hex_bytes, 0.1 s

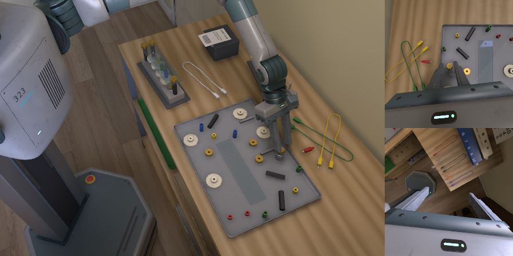R -312 562 38, 0 100 0, -26 0 -97, 128. L 266 932 622, 24 91 -35, -83 0 -56, 32. Base. Camera 1789, -2 80 59, 100 2 0

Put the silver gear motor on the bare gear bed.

8008008008008008000007E8800831800800800BF2800800800
